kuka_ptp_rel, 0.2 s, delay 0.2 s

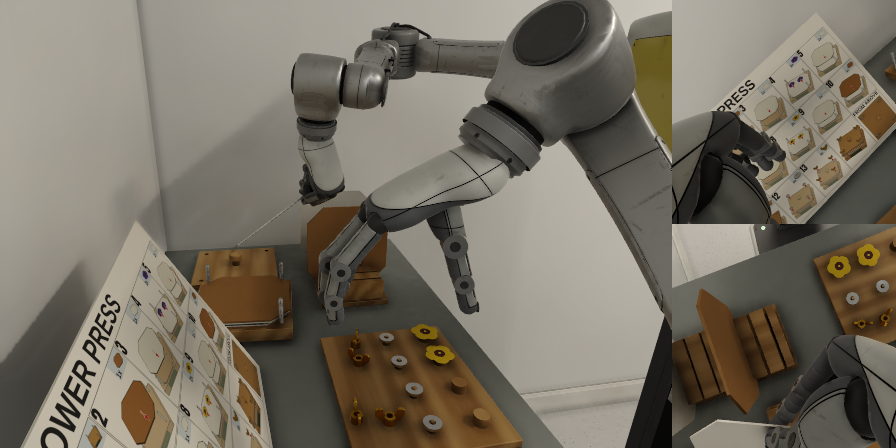R joints 84 52 -82 113 85 -95 -54, 615 -231 234, 43 -66 -61, -50 39 -77, 0, tips 18 44 134, 19 57 135, 7 49 68, -11 47 60. L joints 34 43 -26 144 36 -115 62, 519 218 257, 0 0 -100, -100 0 0, 104, tips 9 10 133, 25 -112 135, 6 -113 135, -11 -113 131. Torso joints 742. Base. Camera 599 571 454, -5 -94 -33, -100 5 2

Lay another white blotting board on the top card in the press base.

R: PTP_REL {A1 -1.30, A2 -3.59, A3 -4.54, A4 -0.41, A5 -9.23, A6 0.12, A7 0.17}
